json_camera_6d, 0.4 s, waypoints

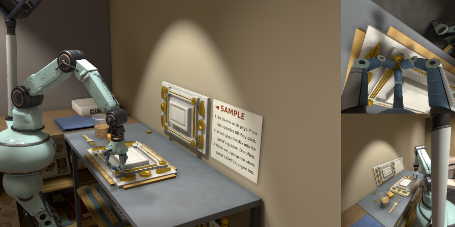R -242 261 1652, -1 96 28, -49 -25 83, 13, tips 0 -16 132, 12 7 131, -12 7 131. Base. Camera 755, 1 -96 -27
{"arm": {"position": [-0.242, 0.261, 1.652], "rotation": [-0.870, 0.126, -0.477, -0.493, -0.250, 0.833], "gripper": 0.013, "thumb": [0.000, -0.016, 0.132], "index": [0.012, 0.007, 0.131], "middle": [-0.012, 0.007, 0.131]}, "base": [0.000, 0.000, 0.000]}

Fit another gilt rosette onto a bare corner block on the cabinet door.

{"arm": {"position": [-0.242, 0.268, 1.653], "rotation": [-0.870, 0.126, -0.477, -0.493, -0.250, 0.833], "gripper": 0.007, "thumb": [0.000, -0.013, 0.131], "index": [0.008, 0.004, 0.130], "middle": [-0.008, 0.005, 0.130]}, "base": [0.000, 0.000, 0.000]}
